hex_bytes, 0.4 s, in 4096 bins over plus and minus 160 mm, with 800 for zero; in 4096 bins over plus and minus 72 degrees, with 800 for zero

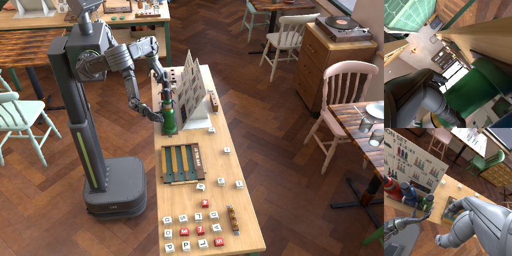R -208 896 1413, -46 88 9, 87 47 -16, 46, tips 13 10 104, 20 69 105, 6 69 105, -9 34 55, -18 33 50. L -185 1202 1469, 100 0 2, -2 1 100, 81, tips 13 8 104, 17 -86 105, 4 -87 105, -11 -87 102, -23 -86 87. Base. Camera 1312, 0 66 75, 100 1 0

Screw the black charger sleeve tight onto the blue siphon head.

7FF7FE8018008008006D58008008008008008008008008008008008008008008007807A5458799803805000800800800800800800800800800800800800800800800800800800
